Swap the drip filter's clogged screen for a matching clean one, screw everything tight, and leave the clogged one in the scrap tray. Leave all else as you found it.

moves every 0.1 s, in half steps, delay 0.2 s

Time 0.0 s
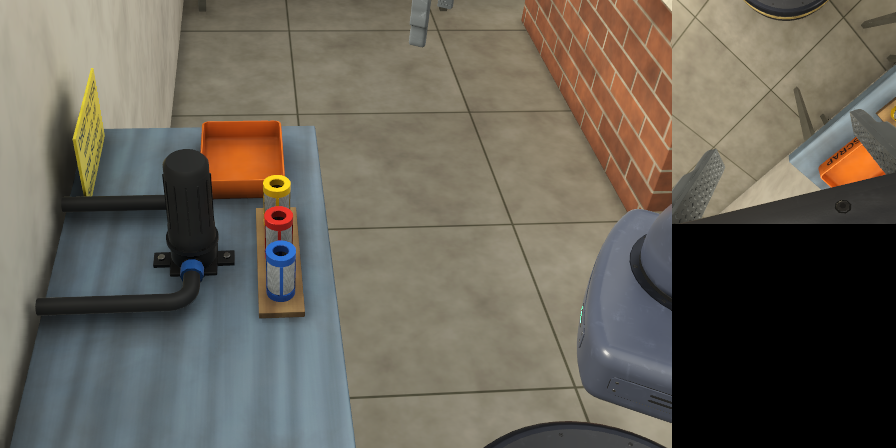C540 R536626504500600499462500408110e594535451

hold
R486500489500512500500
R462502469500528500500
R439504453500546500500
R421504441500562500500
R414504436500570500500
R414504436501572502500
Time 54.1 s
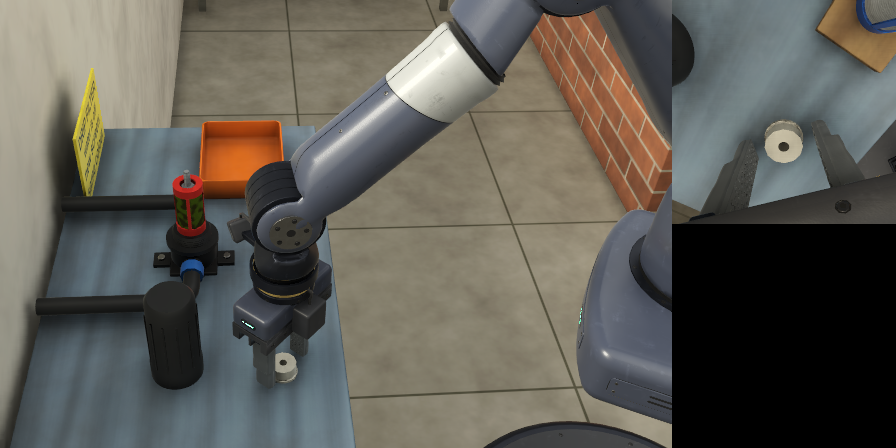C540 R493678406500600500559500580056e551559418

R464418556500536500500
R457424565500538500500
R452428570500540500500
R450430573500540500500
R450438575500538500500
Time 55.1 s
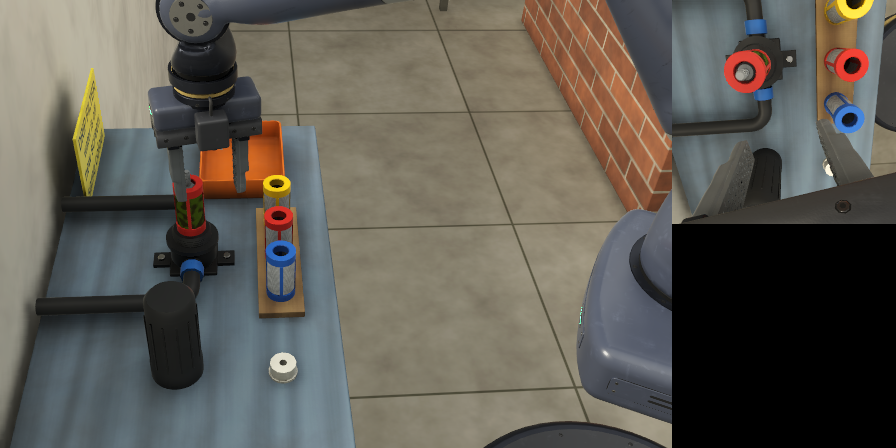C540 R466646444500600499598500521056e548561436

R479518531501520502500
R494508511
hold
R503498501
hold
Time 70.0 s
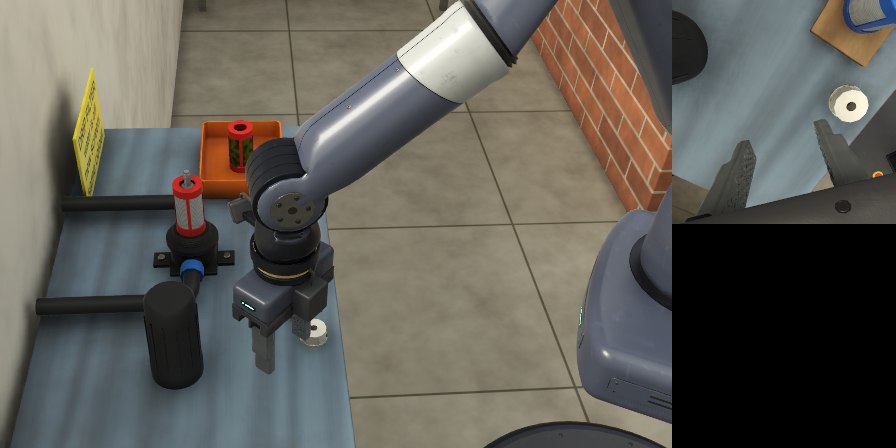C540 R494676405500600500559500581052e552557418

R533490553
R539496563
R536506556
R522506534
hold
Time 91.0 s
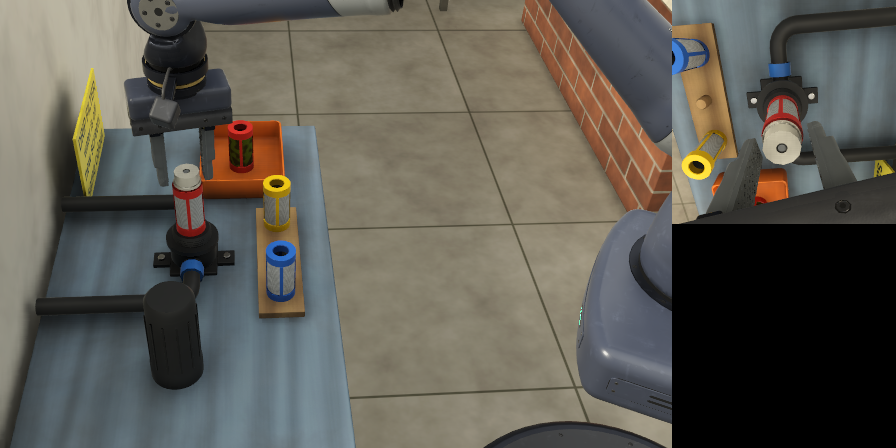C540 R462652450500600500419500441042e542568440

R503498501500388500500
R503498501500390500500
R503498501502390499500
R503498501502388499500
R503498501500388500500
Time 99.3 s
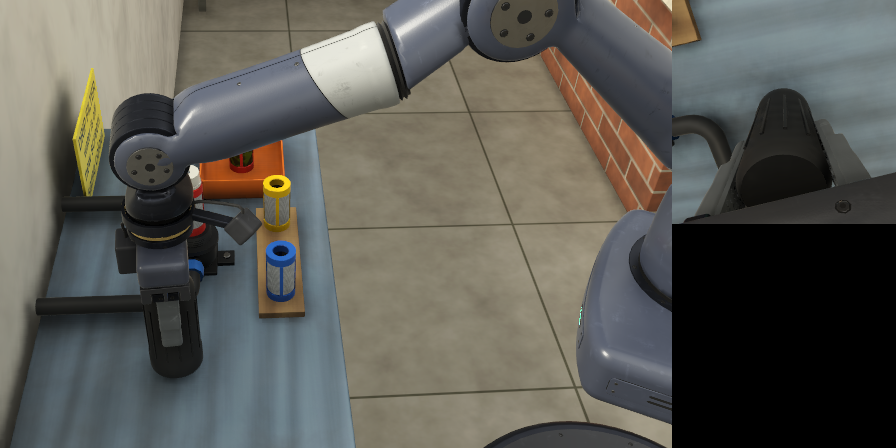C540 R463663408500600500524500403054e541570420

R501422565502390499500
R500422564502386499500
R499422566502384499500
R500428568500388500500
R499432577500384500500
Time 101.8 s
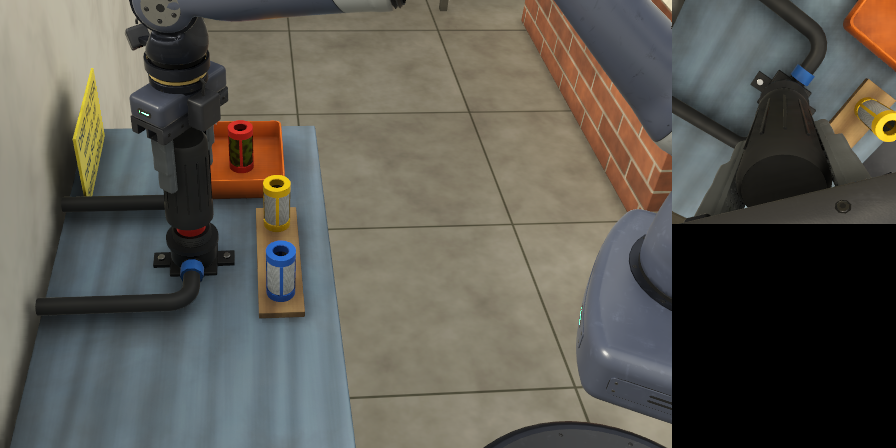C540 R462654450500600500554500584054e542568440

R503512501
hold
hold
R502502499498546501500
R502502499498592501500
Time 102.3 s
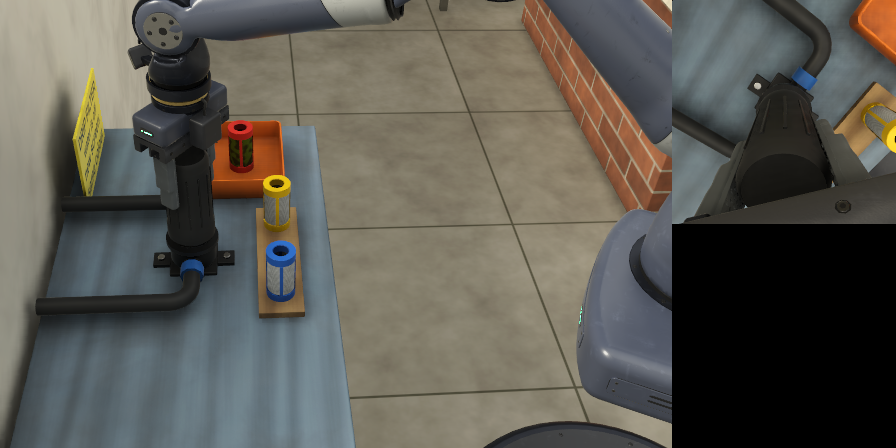C540 R462657450500600500554500584054e542569440

R500502500498610501500
R500502500498610501500
R500502500498610501500
R500502500498612501500
R500502500499612503500
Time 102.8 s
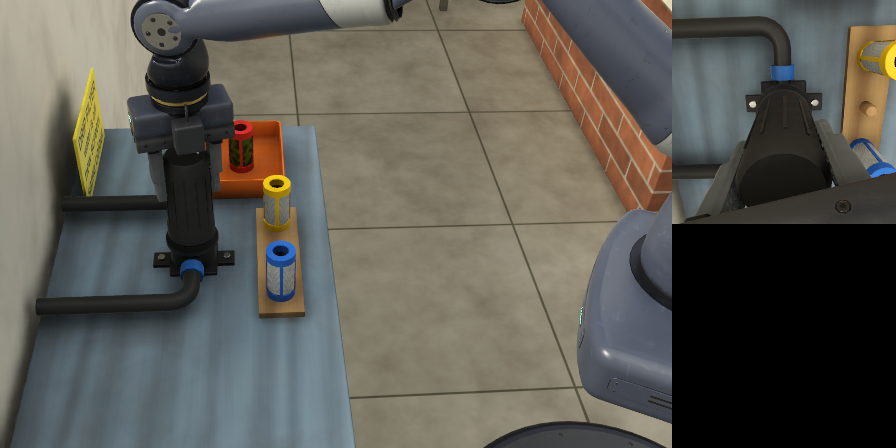C540 R462657450501600501600499506054e541570440

R500502500499610503500
R498502501499612503500
R498502501499612503500
R498500501500612504500
R498500501500610504500
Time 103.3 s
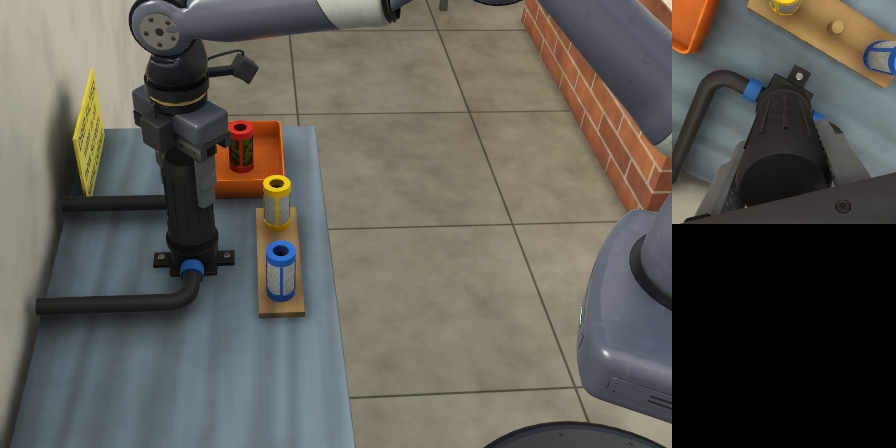C540 R462657450501600500563499422054e541570440

R498500501500610504500
R499500503500612504500
R499500503502612504500
R499500503502614504500
R499500503502610504500
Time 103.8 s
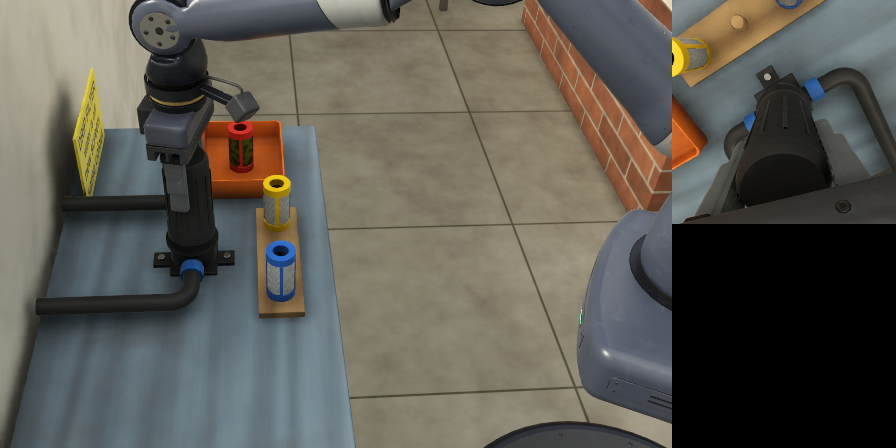C540 R462657450501600499465500406054e541570440

R499500503502612504500
R499500503501612502500
R501500502503610501500
R501498502503610501500
R501498502503610501500
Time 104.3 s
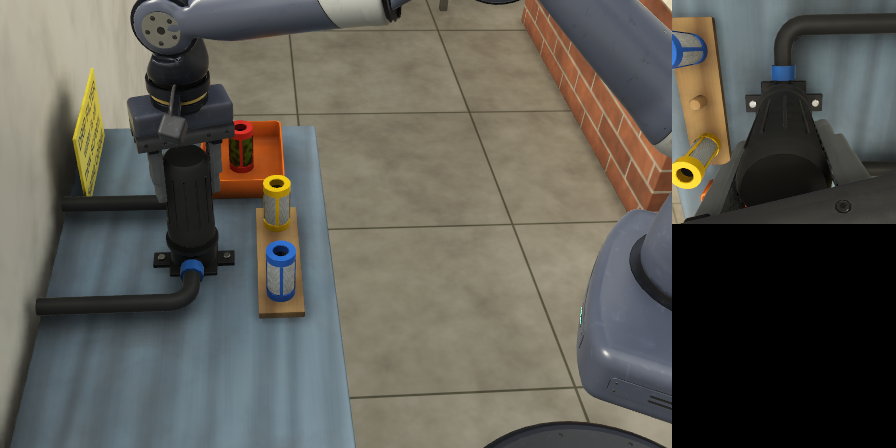C540 R462658450501600499401500483054e541570440

R501498502503614501500
R501498502502604499515
R501498502502568499500
R503498501502518499500
R503498501500458500500
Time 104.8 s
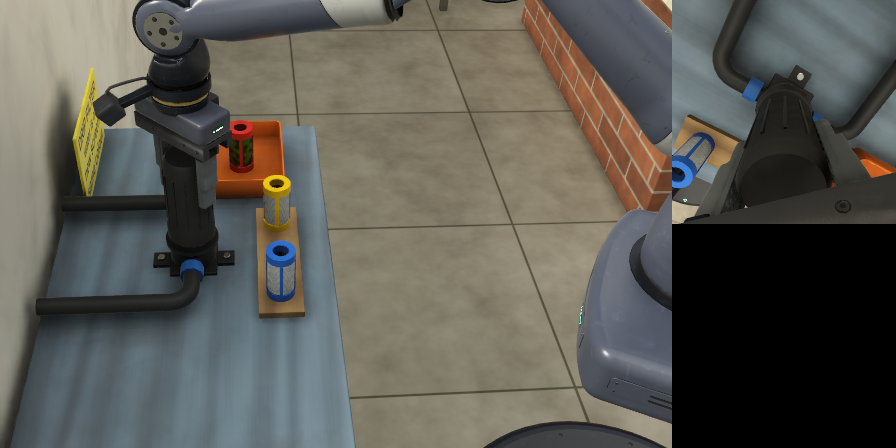C540 R462658450500600499433500574064e541570440

R503498501500414500500
R503498503502394499500
R503498501502390499500
R503498501500390500500
R501498502500390500500
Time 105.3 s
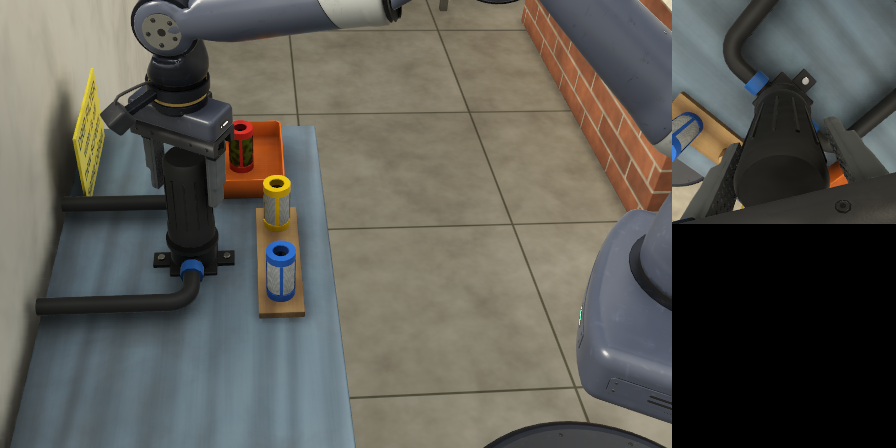C540 R462658450500600500402500520069e541570440

R501498502500392500500
R502498499500390500500
R502498499500388500500
R502498499500390500500
R503498501500392500500
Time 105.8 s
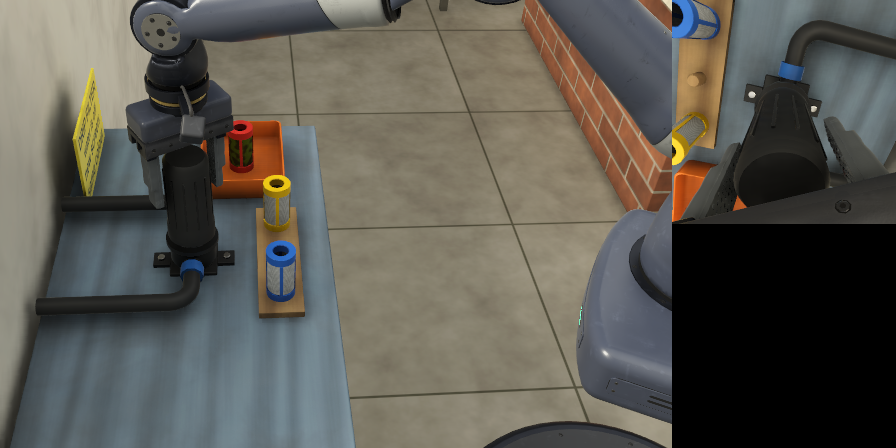C540 R462658450500600500442500418069e541570440

R503498501500390500500
R503498501500390500500
R503500501500390500500
R503498501501390502500
R503498501501390502500
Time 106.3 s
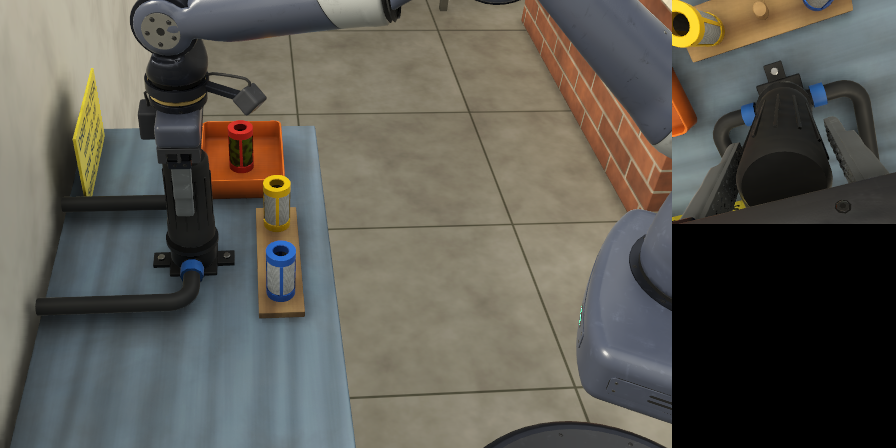C540 R462658450500600499530499405069e541570440

R504498500502390499500
R503498501502390499500
R502498499500390500500
R503498501500392500500
R503498501500390500500
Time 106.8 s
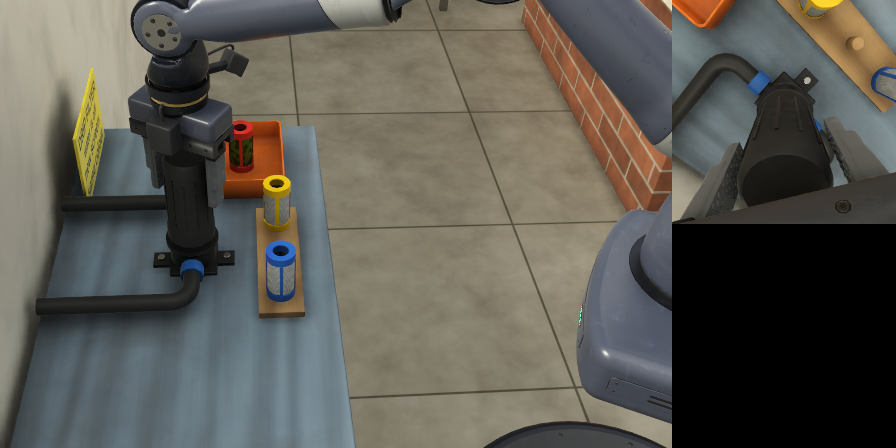C540 R462658450500600500599500489069e541570440

R503498501501392502500
R503498501501392502500
R503498501500398500460
R503498501500436500460
R503498501500484500460
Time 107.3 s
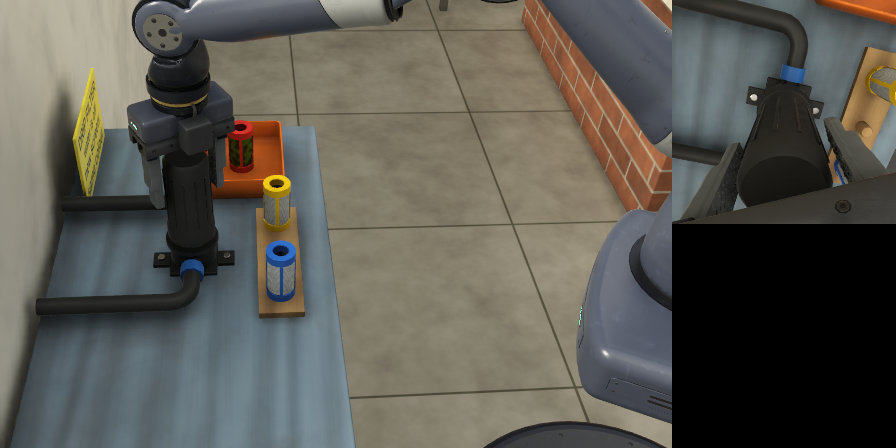C540 R462658450500600500562500579064e541570440

R503498501500542500460
R503498501500588500490
R503498501500606500490
R502498499500612500490
R502498499500612500500
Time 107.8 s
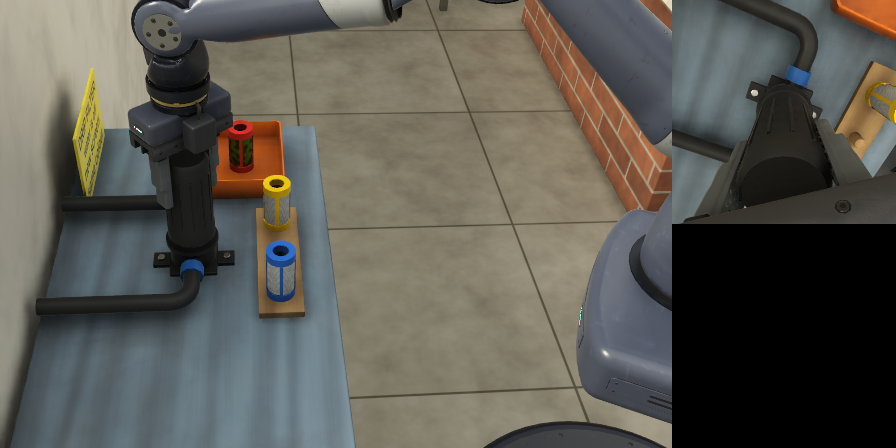C540 R462658450500600500589500545054e541570440

R500498500498610501500
R500498500498608501500
R500498500498612501500
R500498500499610503500
R500498500499610503500
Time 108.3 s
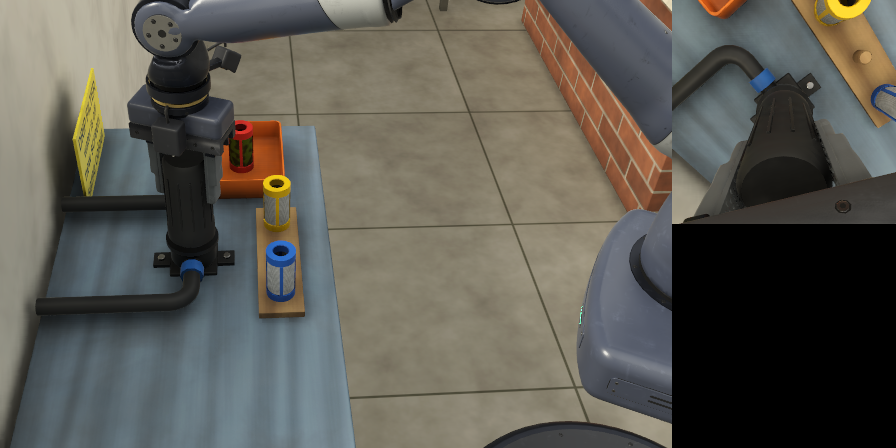C540 R462658450501600500583500445054e541570440

R500498500499610503500
R498498501499608503500
R498498501499608503500
R498498501499612503500
R498498501499612503500
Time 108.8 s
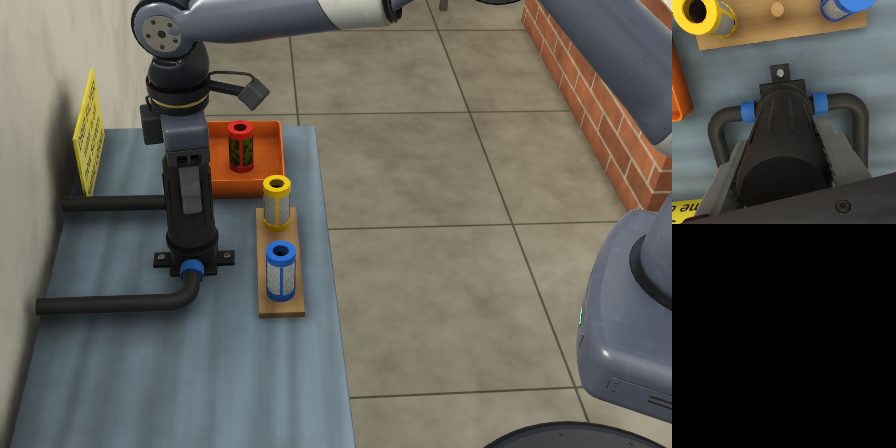C540 R462658450501600500506500400054e541570440

R498498501499610503500
R499498503501608502500
R499498503501610502500
R499498503501608502500
R499498503501610502500
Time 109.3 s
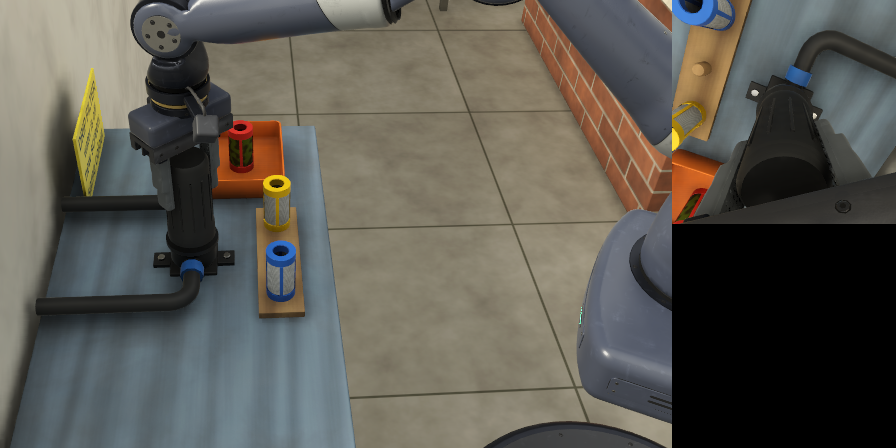C540 R462658450501600499416501445054e541570440

R499498503501612502500
R499498503501610502500
R499498503501610502500
R502498504501602502500
R502498504501564502500
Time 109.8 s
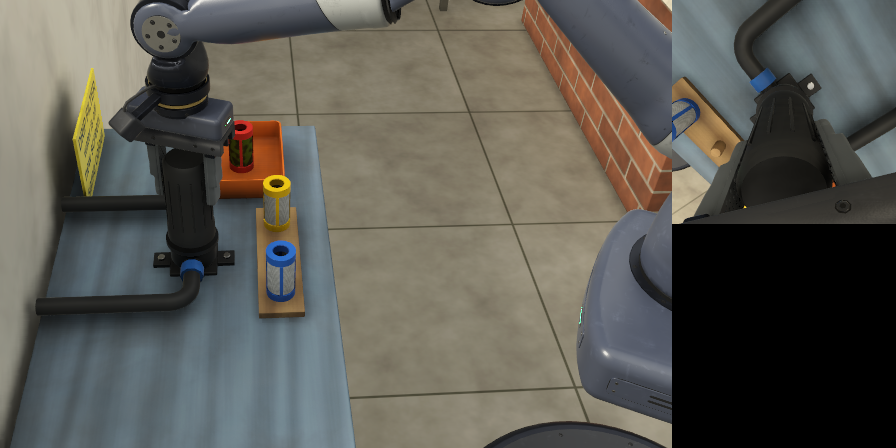C540 R462658450501600499415501553054e541570440

hold
R501498502501504502500
hold
hold
R502498504501500502515
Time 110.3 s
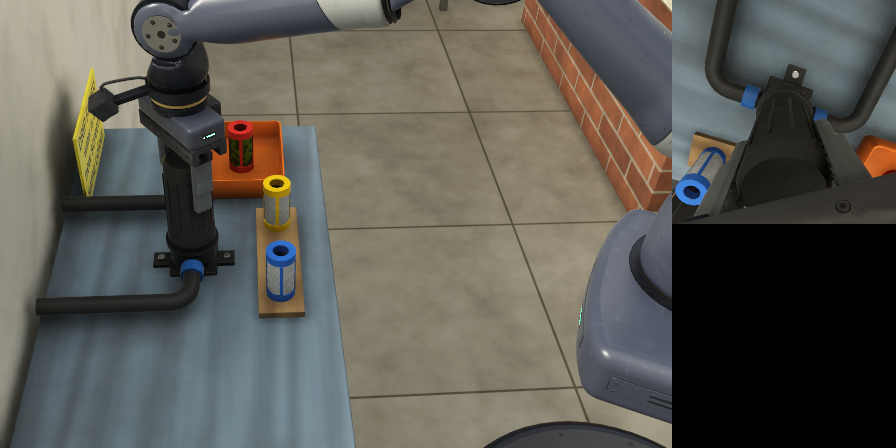C540 R462658450500600499434501575054e541570440

R502498504501492502500
R503498501501454502500
R502498499502414499500
R502498499502394499500
R503498501500390500500
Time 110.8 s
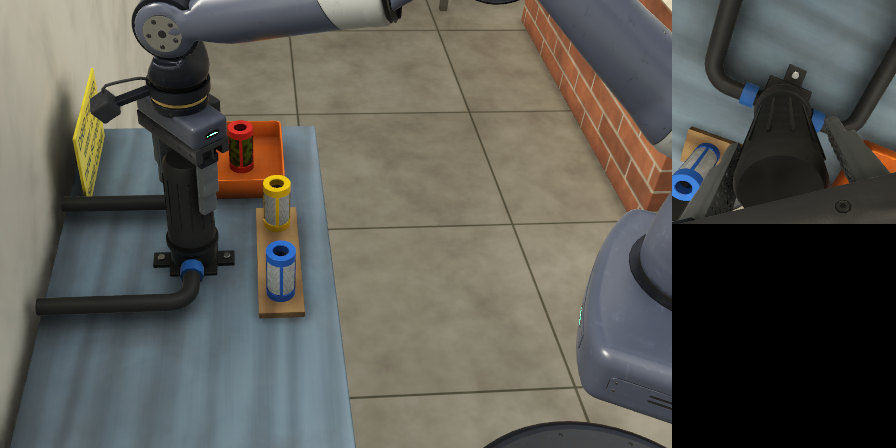C540 R462658450500600500418500558069e541570440

R503498501500392500500
R503498501500390500500
R503498501500388500500
R503498501500392500500
R503498501500390500500
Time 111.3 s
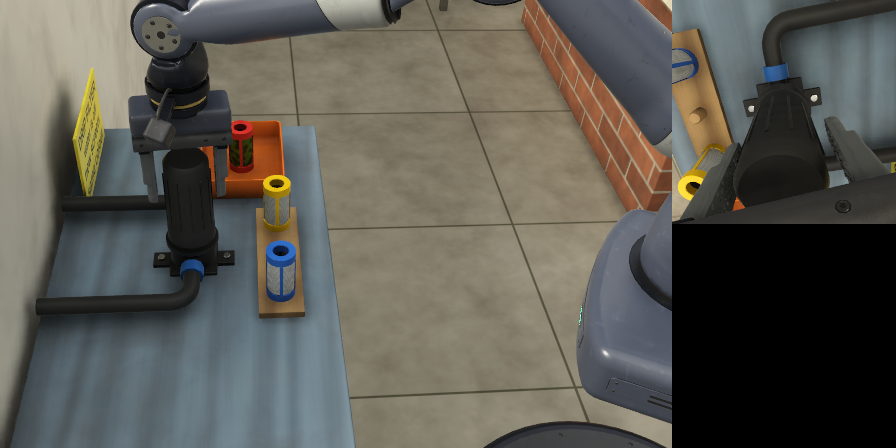C540 R462658450500600500414500450069e541570440

R503498501500390500500
R503498501500390500500
R503498501500390500500
R503498501500390500500
R503498501501390502500
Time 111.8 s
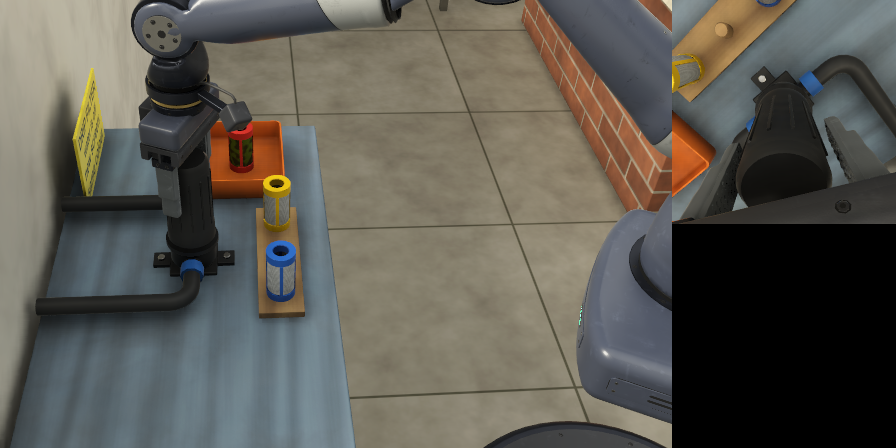C540 R462658450500600500489500401069e541570440

R502498499501392502500
R502498499502388499500
R503498501502388499500
R503498501500392500500
R503498501500390500500
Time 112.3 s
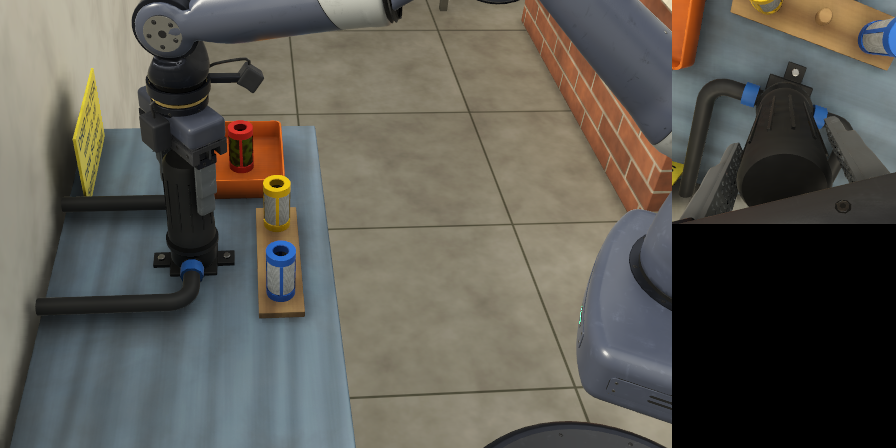C540 R462658450500600500586500449069e541570440

R503498501500392500500
R503498501500388500500
R503498501501388502500
R503498501501392502500
R503498501500398500460
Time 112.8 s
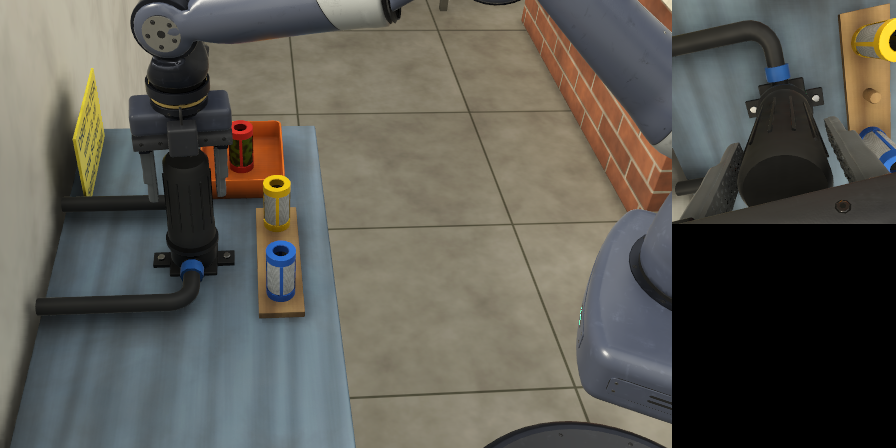C540 R462658450500600500592500540069e541570440

R501498502500436500460
R501498502500486500460
R503498501500542500460
R502498499500588500490
R502500499500608500490
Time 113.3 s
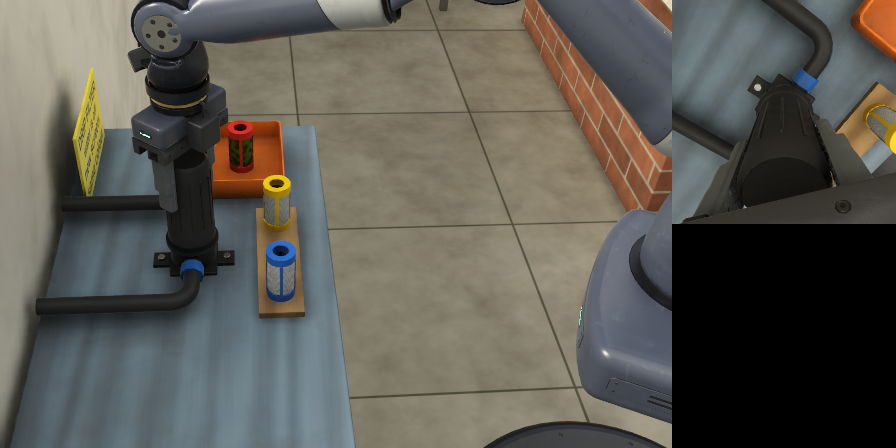C540 R462658450500600500559500581054e541570440

R502500499500610500490
R502500499500610500500
R502500499498608501500
R501500497498608501500
R499500498498610501500
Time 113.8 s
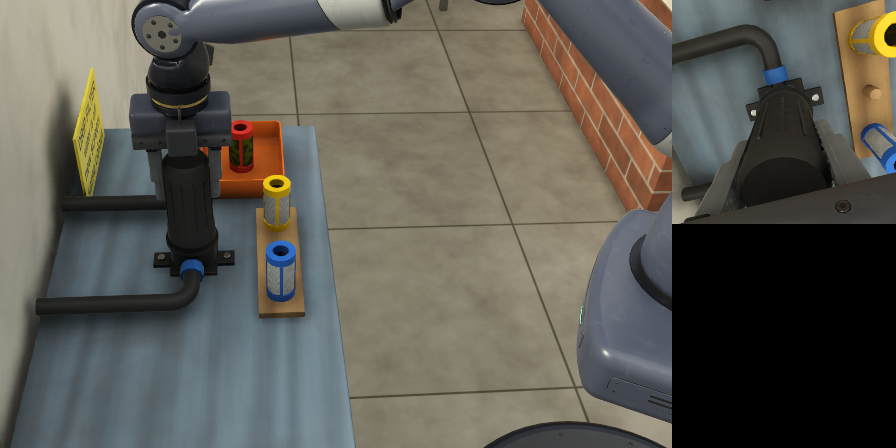C540 R462658450500600500599500484054e541570440

R499500498499612503500
R499500498499612503500
R497500499499610503500
R497500499499612503500
R497500499499612503500
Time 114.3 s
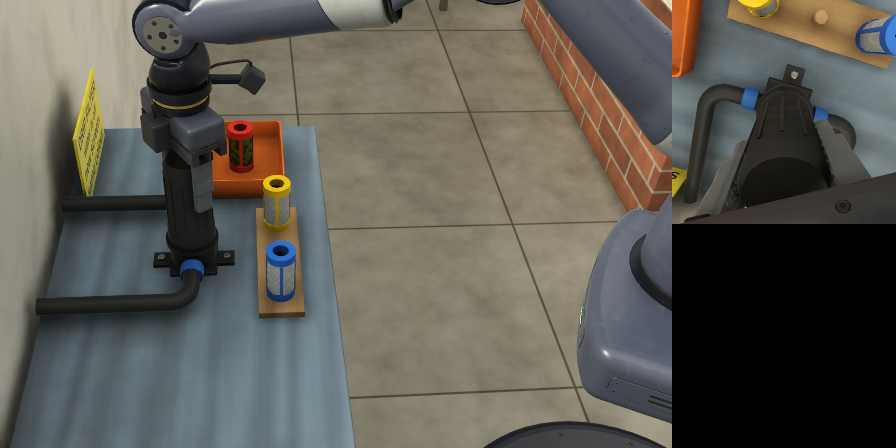C540 R462658450501600500546500411054e541570440

R498500501499610503500
R496500502499610503500
R496500502499610503500
R496500502501612502500
R497500503501612502500
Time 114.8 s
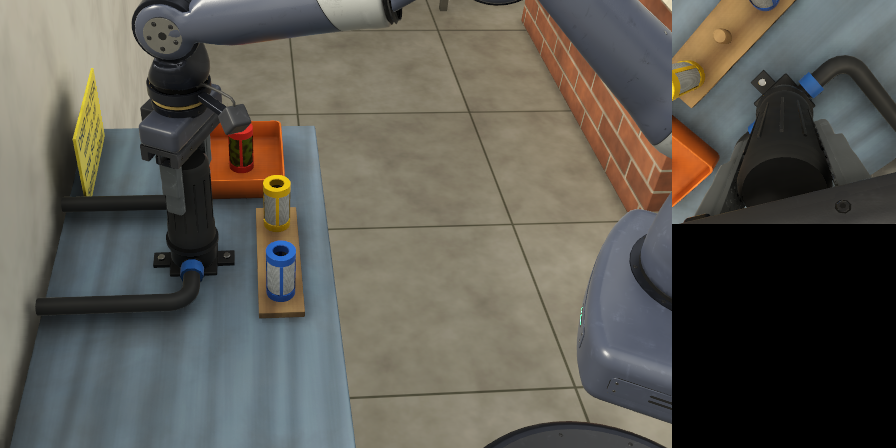C540 R462659450501600500446500416054e541570440

R497500503501610502500
R499500503501610502500
R500500504501610502500
R500500504501610502500
R500500504501610502500
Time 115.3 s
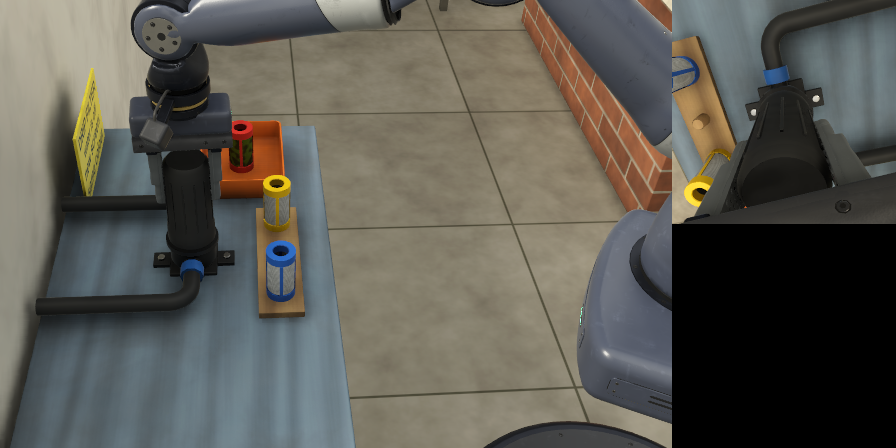C540 R462659449501600499401501515054e541570440

R502500504501602502500
R502498504501564502500
R502498504501524502500
hold
hold
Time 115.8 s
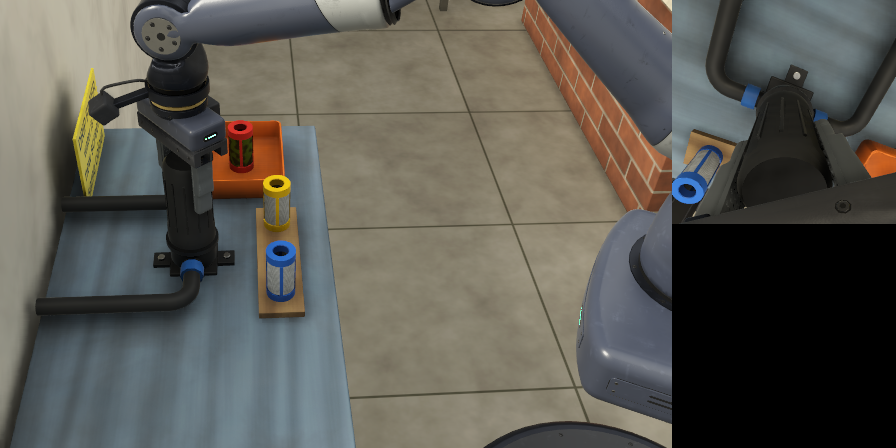C540 R462659450500600499433501575054e541570440

R502498504501500502515
R502498504501492502500
R502498504501454502500
R503498501501412502500
R503498501502392499500
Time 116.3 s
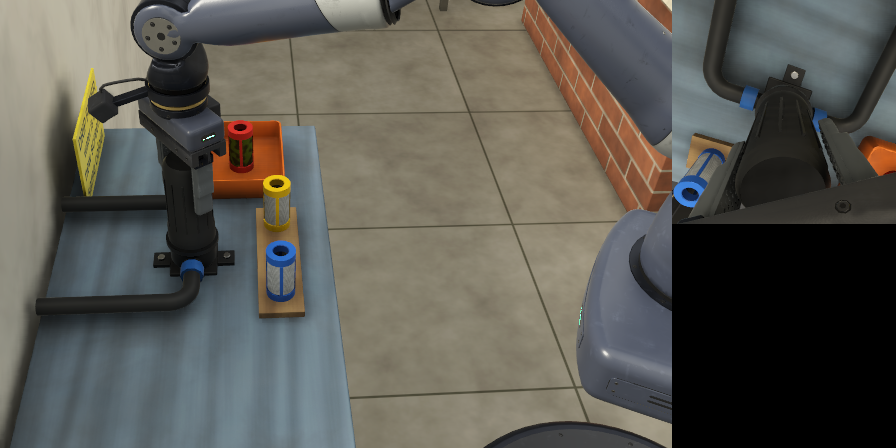C540 R462659450500600499430500571068e541570440

R503498501502390499500
R502500499500390500500
R503498501500390500500
R503498501500392500500
R503498501500392500500
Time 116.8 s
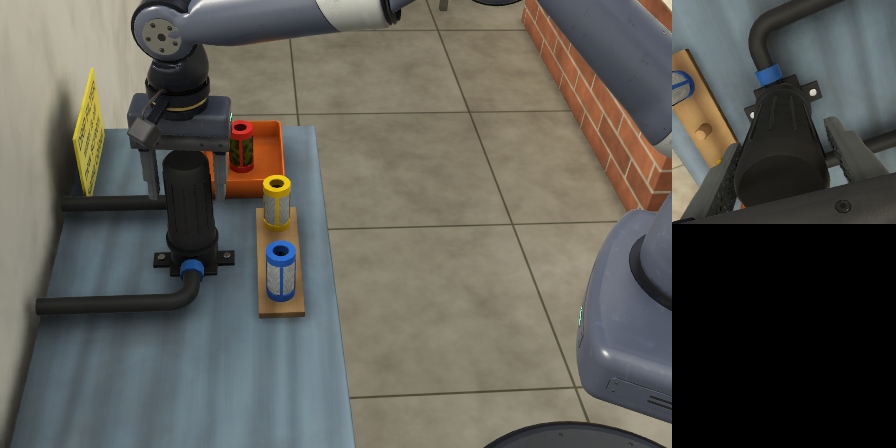C540 R462659450500600500405500468069e541570440

R503498501500392500500
R503498501500390500500
R503498501500392500500
R503498501500390500500
R503498501500388500500
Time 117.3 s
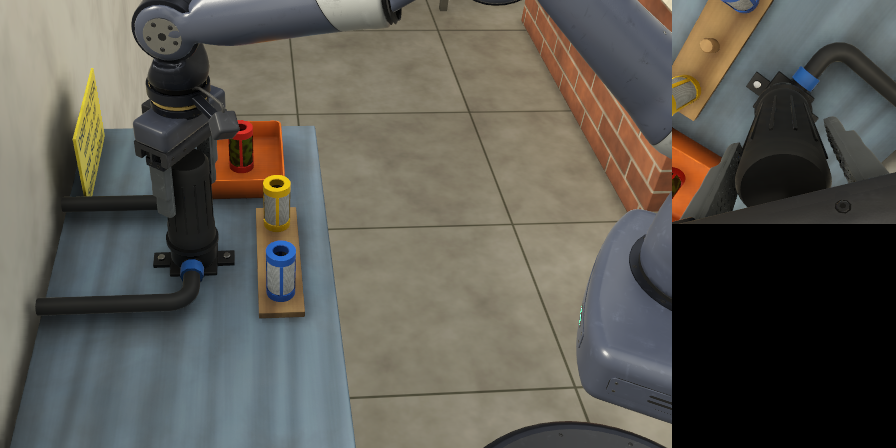C540 R462659450500600500478500402069e541570440

R503498501501388502500
R503498501501388502500
R503498501502390499500
R500498500502392499500
R502498499500390500500
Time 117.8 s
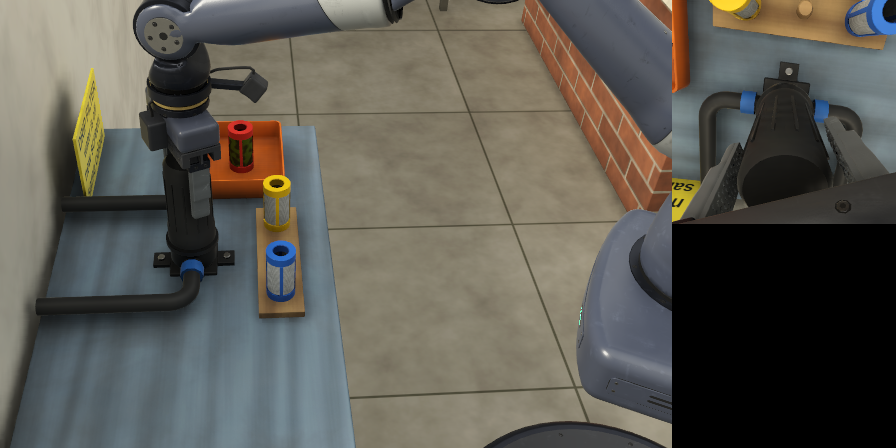C540 R462659450500600500567500425069e541570440

R503498501500388500500
R503498501501392502500
R503498501500390500500
R503498501500390500500
R503500501500388500500
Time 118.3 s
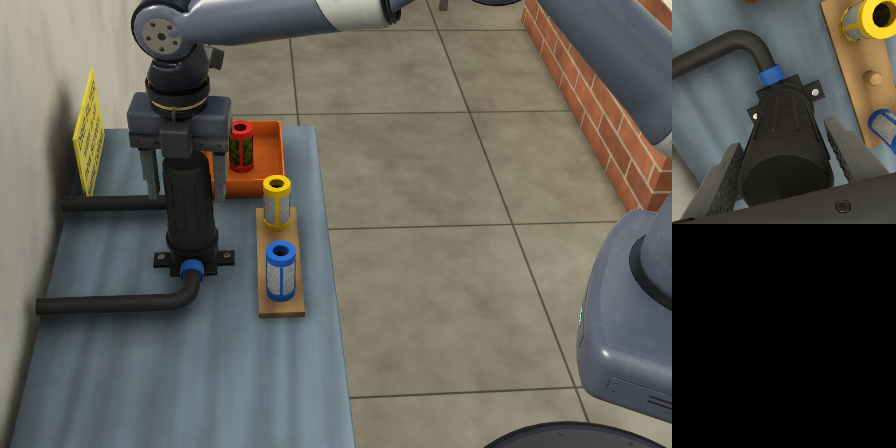C540 R462659450500600500598500519069e541570440

R503498501501396502460
R503498501501438502460
R503498501500486500460
R503498501500542500460
R503498501500588500490
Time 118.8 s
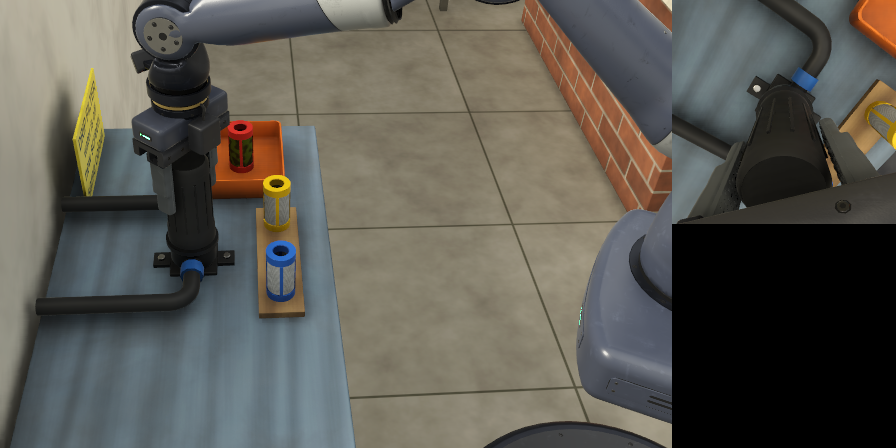C540 R462659450500600500555500584055e541570440

R503498501500608500490
R502498499500608500490
R500498500498610501500
R500498500498612501500
R500498500498610501500
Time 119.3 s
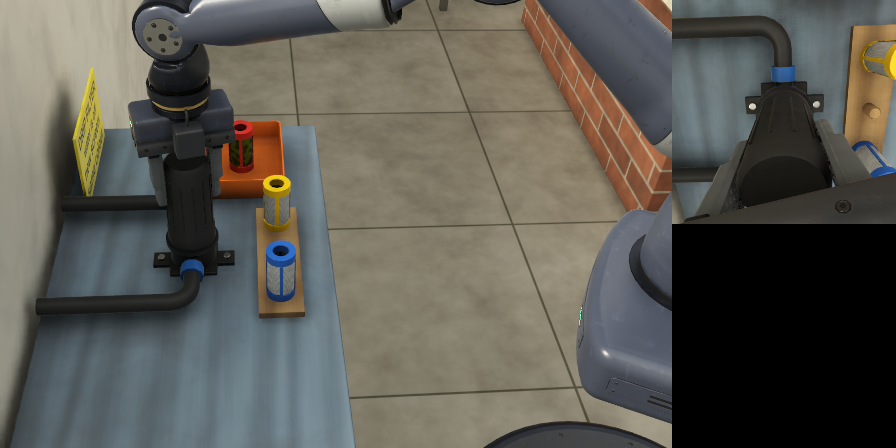C540 R462659450500600500600500504054e541570440

R500498500498612501500
R500498500498610501500
R500498500499610503500
R500498500499610503500
R498498501499612503500
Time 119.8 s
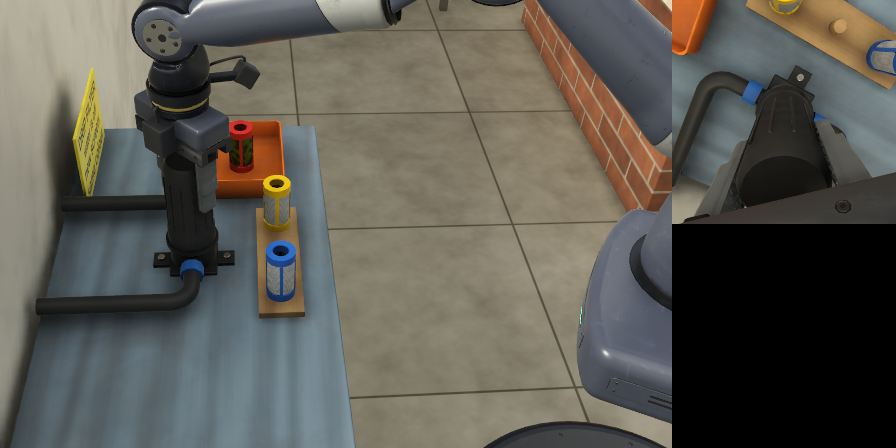C540 R462659450501600500555500416054e541570440

R498498501499612503500
R498498501499610503500
R498498501499608503500
R498498501499612503500
R499498503499612503500
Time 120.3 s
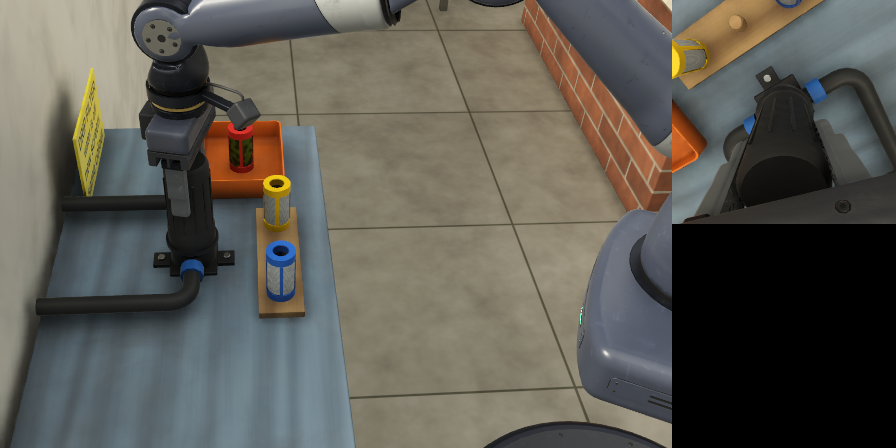C540 R462659450501600500465500406054e541570440

R499498503501608502500
R499498503501590502500
R499498503501576502500
R499498503501568502500
R499498503501568502500
